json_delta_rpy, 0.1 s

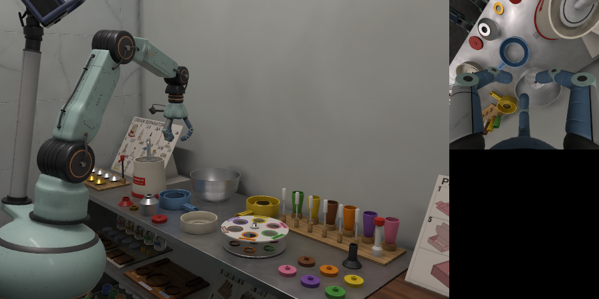R 464 151 253, -2 2 -100, 96 28 -2, 42, tips 0 -29 132, 25 14 132, -25 15 132. Base. Camera -540 -1193 567, 67 71 -20, 73 -69 1

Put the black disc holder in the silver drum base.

{"arm": {"position": {"x": 0.5, "y": -6.0, "z": -0.5}, "rotation": {"roll": 0.1, "pitch": 0.2, "yaw": -0.4}}}
